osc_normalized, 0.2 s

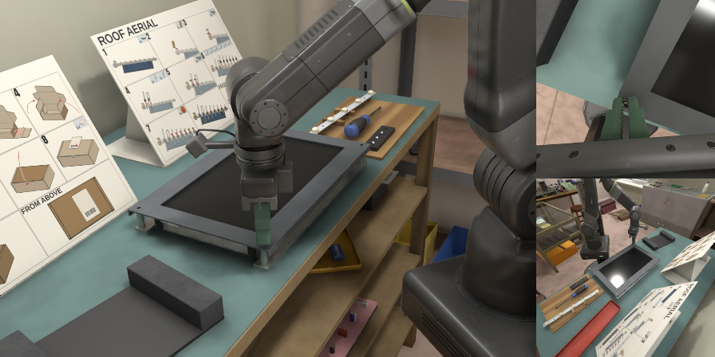R 199 353 64, 0 0 -100, 92 -38 0, 7. Base. Camera -507 599 549, 83 -30 -47, -36 -93 -4

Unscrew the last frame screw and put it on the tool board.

[0.016, -0.013, 0.091, -0.001, 0.000, -0.026, 1.00, 0.000, 0.000, 0.000]
